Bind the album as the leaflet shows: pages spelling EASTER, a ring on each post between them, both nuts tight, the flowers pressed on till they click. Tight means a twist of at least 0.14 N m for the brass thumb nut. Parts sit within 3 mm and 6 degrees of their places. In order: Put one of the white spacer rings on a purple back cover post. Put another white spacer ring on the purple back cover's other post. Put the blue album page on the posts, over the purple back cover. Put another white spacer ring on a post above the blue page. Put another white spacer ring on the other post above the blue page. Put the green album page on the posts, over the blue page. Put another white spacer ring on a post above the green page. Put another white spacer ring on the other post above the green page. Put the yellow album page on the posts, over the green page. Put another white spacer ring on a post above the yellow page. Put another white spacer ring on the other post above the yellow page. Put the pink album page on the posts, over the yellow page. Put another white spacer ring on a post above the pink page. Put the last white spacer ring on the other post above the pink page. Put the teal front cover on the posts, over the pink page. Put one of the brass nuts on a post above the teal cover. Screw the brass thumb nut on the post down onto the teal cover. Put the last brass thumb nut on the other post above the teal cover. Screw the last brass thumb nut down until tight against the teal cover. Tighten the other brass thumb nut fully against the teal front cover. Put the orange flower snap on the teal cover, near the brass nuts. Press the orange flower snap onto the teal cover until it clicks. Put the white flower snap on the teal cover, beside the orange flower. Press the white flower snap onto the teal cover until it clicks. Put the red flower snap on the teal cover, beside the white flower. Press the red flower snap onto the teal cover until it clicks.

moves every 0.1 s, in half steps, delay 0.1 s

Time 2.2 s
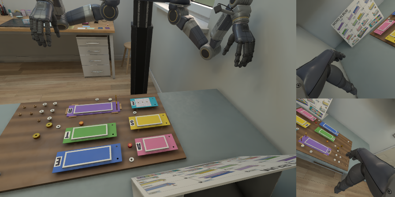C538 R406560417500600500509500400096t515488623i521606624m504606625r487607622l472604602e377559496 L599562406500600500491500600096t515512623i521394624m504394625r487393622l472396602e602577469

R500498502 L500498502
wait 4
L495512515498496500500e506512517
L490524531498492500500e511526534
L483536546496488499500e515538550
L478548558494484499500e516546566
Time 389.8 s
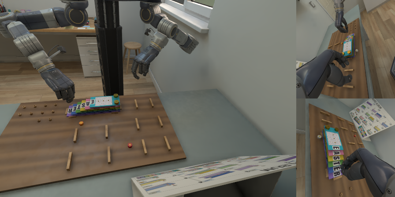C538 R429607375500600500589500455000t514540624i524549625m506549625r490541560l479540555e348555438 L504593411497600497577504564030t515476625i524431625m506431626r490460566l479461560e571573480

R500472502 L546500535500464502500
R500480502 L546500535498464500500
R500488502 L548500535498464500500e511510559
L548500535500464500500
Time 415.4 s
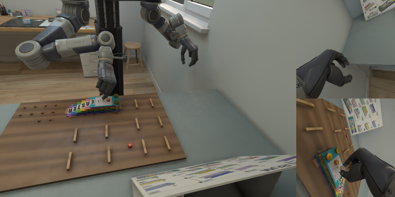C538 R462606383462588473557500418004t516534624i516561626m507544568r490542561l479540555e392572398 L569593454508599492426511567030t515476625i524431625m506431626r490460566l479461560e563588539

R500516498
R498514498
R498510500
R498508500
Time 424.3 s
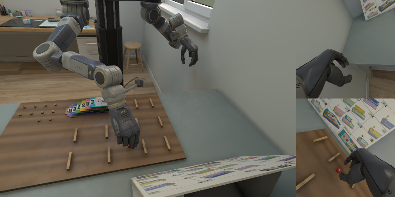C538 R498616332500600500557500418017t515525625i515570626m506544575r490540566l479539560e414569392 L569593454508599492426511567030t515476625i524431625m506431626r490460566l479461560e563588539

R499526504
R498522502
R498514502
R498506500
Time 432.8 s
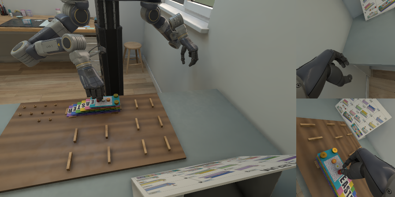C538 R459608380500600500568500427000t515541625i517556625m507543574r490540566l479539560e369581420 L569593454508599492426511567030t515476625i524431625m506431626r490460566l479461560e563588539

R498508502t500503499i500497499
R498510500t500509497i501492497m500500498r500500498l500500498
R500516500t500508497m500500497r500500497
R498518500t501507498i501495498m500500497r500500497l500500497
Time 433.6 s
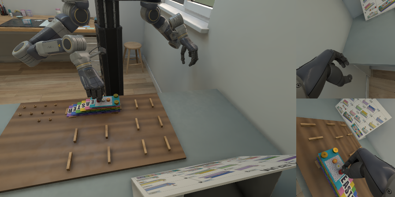C538 R459609380501600499568499427000t514542625i516553626m507543571r490540563l479539557e369582421 L568593455508599492426511567030t515476625i524431625m506431626r490460566l479461560e563588539

R498526498t502507497i502492497m500500498r500500498l500501498
Rt501507497m500500497r500500497l500500498
Rm500500497r500500497l500500498
R500522498t501506498m500500497r500500497l500500498
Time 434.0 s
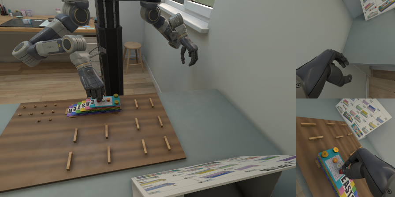C538 R459609380500600500568499427000t514543623i517553626m507543570r490541562l479540556e369582421 L568593455508599492426511567030t515476625i524431625m506431626r490460566l479461560e563588539

R500512498m500500497l500501498
R499498496t501505498i501494498e497492497
R500474498t501500499i500499499m500500501r500500501l501500501e497480486
R498446500t500491500i499509500m500500505r500500504l500500502e501472475
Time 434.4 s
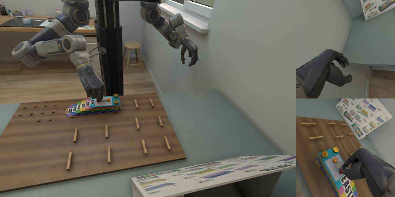C538 R459608380500600501568501427000t514542623i518552626m507543566r490541559l479541553e369580419 L569593454508599492426511567030t515476625i524431625m506431626r490460566l479461560e563588539

R497424505t500485501i499515501m500500506l500499506e503460467
R493416508t500486501i498514501m499500506l500499505e501454467
R472430520i498507500r500500502l500499503e484464493
R450452535t500497500i499502499m500500502r500500502l500500501
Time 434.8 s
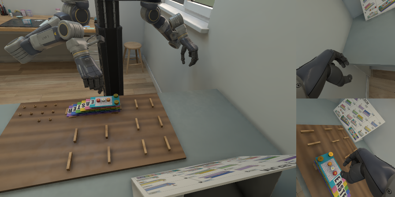C538 R458594380500600500568500427010t514529624i517565626m506543572r490541563l479539558e369574414 L569593454508599492426511567030t515476625i524431625m506431626r490460566l479461560e563588539

R445474538
R452492533t500501500i499500500r500500502
R466500524
R478500513
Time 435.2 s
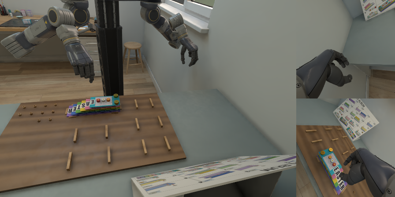C538 R448588387500600500568500427014t514527624i515567625m506543574r490540565l478539559e362573422 L568593455508599492426511567030t515476625i524431625m506431626r490460566l479461560e563588539

R491500506
hold
R498500502
hold
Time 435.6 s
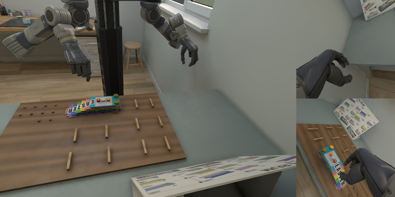C538 R445588389500600500568500427013t515528624i515567626m507543574r491540566l478539559e360574425 L569593454508599492426511567030t515476625i524431625m506431626r490460566l479461560e563588539

hold
hold
hold
hold
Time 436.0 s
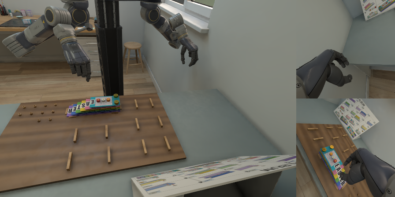C538 R445588389500600500568500427013t515528624i515567626m507543574r491540566l478539559e360574425 L568593454508599492426511567030t515476625i524431625m506431626r490460566l479461560e563588539

hold
hold
hold
hold
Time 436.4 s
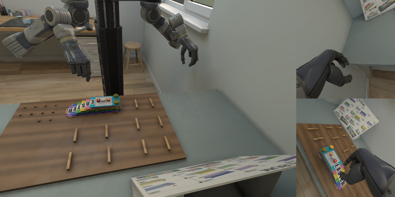C538 R445588389500600500568500427013t515528624i515567626m507543574r491540566l478539559e360574425 L568593454508599492426511567030t515476625i524431625m506431626r490460566l479461560e563588539

done
